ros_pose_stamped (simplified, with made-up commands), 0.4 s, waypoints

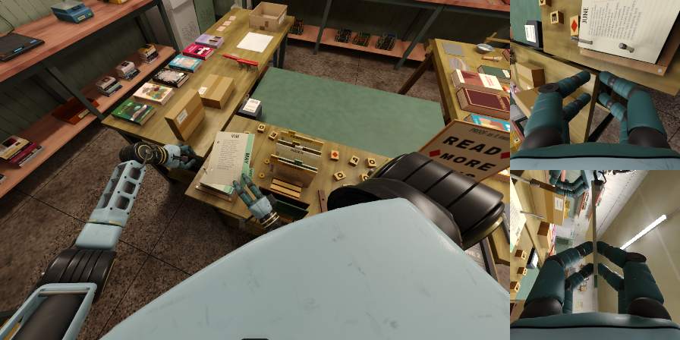R 347 -119 237, 96 14 23, -26 28 92, 0, tips 19 -7 129, 19 7 130, -19 7 130, -19 -7 130. L 596 2 149, 27 -54 -80, -63 53 -57, 11, tips 19 13 131, 19 -14 131, -19 -14 131, -19 14 131. Base. Head -30 60. Camera 110 -34 738, 43 -25 -87, -50 -87 0
right_pose: {position: {x: 0.3471, y: -0.1186, z: 0.2374}, orientation: {x: 0.325, y: 0.527, z: 0.503, w: 0.603}}
right_gripper: {position: 0.0000}
right_thumb: {thumb_x: 0.0190, thumb_y: -0.0070, thumb_z: 0.1291}
right_index: {index_x: 0.0186, index_y: 0.0066, index_z: 0.1299}
right_middle: {middle_x: -0.0186, middle_y: 0.0071, middle_z: 0.1302}
right_ring: {ring_x: -0.0186, ring_y: -0.0066, ring_z: 0.1303}
left_pose: {position: {x: 0.5956, y: 0.0022, z: 0.1487}, orientation: {x: -0.369, y: 0.873, z: -0.319, w: 0.022}}
left_gripper: {position: 0.0109}
left_thumb: {thumb_x: 0.0186, thumb_y: 0.0134, thumb_z: 0.1311}
left_index: {index_x: 0.0186, index_y: -0.0137, index_z: 0.1308}
left_middle: {middle_x: -0.0186, middle_y: -0.0137, middle_z: 0.1308}
left_ring: {ring_x: -0.0186, ring_y: 0.0136, ring_z: 0.1309}
base: {forward: 0.0000, left: 0.0000, turn_left: 0.000}
head: {pan: -0.524, tilt: 1.047}

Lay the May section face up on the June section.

right_pose: {position: {x: 0.4356, y: -0.0781, z: 0.1669}, orientation: {x: 0.461, y: 0.410, z: 0.541, w: 0.571}}
right_thumb: {thumb_x: 0.0189, thumb_y: 0.0180, thumb_z: 0.1130}
right_index: {index_x: 0.0186, index_y: -0.0311, index_z: 0.0981}
right_middle: {middle_x: -0.0186, middle_y: -0.0329, middle_z: 0.0963}
right_ring: {ring_x: -0.0186, ring_y: 0.0332, ring_z: 0.0964}
left_pose: {position: {x: 0.5959, y: 0.0029, z: 0.1484}, orientation: {x: -0.369, y: 0.873, z: -0.318, w: 0.022}}
left_gripper: {position: 0.0113}
left_thumb: {thumb_x: 0.0186, thumb_y: 0.0136, thumb_z: 0.1312}
left_index: {index_x: 0.0186, index_y: -0.0138, index_z: 0.1313}
left_middle: {middle_x: -0.0186, middle_y: -0.0139, middle_z: 0.1313}
left_ring: {ring_x: -0.0186, ring_y: 0.0137, ring_z: 0.1313}
base: {forward: -0.0001, left: 0.0001, turn_left: 0.000}
